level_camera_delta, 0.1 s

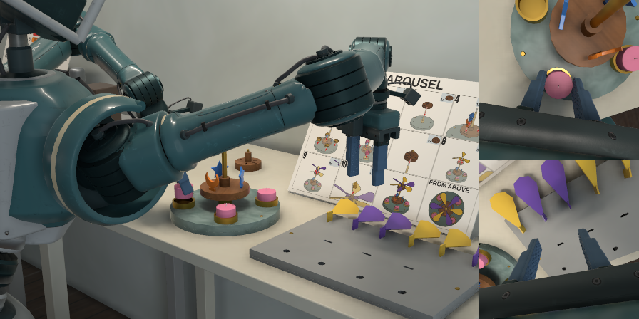R 216 379 1151, 0 100 0, 53 0 -85, 54. L -117 447 1304, 33 94 11, 29 1 -96, 36. Base. Camera 496, 0 29 96, 100 1 0

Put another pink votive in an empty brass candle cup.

R500500500 L499504499500500500464 B500500500
